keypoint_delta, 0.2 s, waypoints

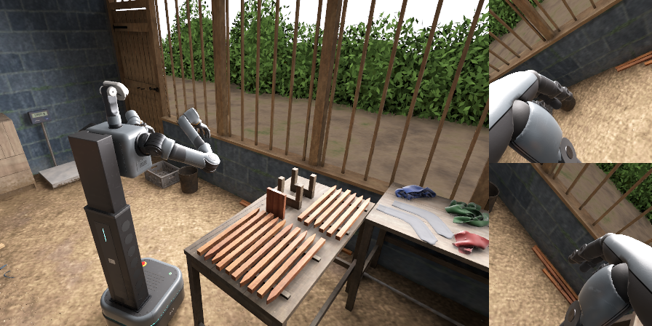R -293 675 1737, 0 100 0, 37 0 93, 96, tips 17 -13 122, 29 106 123, 6 107 125, -18 107 121. L -671 722 1839, 0 100 0, -37 0 -93, 96, tips 17 13 122, 29 -106 123, 6 -107 125, -18 -107 121. Base. Camera 1815, 0 44 90, 100 0 0

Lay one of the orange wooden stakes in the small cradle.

R501500499500500500500499500 L501499499500501500500501500 B567496428
